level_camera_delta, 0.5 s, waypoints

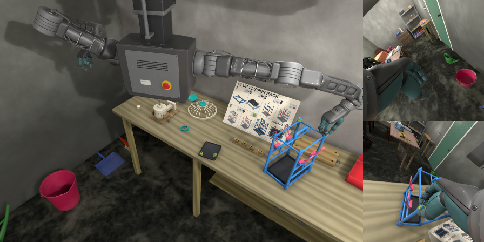R 681 782 851, 0 100 -1, -97 0 -23, 13, tips 16 33 124, 24 59 124, 6 63 125, -10 43 56. L -585 625 1309, -1 100 0, 57 1 82, 26, tips 15 -26 124, 24 -68 126, 6 -67 125, -10 -40 66. Base. Camera 1078, -2 63 78, 100 3 0

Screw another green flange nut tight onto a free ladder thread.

R500501502500384500516t499492500i500508501m500506500r500498509 L500500500500500500501t500501500i500499500m500499500r500500500
